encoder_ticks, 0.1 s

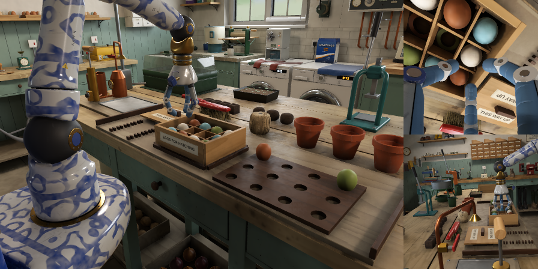R joints -14 15 -29 104 10 64 -90, 467 -72 118, -1 3 -100, 32 95 3, 38, tips 0 -27 146, 24 13 147, -23 14 146. Torso joints 484. Base. Camera -300 -538 386, 83 43 -36, 46 -89 -2
1892,2214,1716,3232,2160,2779,1020,38,0,-27,146,24,13,147,-23,14,146,484,0,0,2048

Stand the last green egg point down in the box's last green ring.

1892,2209,1716,3219,2156,2796,1024,39,0,-27,147,24,13,147,-23,14,146,484,0,0,2048
